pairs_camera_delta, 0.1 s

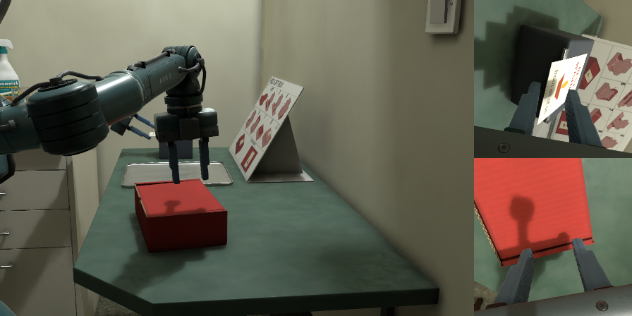R -88 32 947, 6 97 25, 96 -13 26, 44. L -290 -89 1681, 85 48 23, 51 -85 -13, 29. Base. Camera 1185, 1 -97 -23

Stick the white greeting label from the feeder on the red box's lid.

R: position x=+0 y=+0 z=+0 | L: position x=+0 y=+0 z=+0 grip=-29
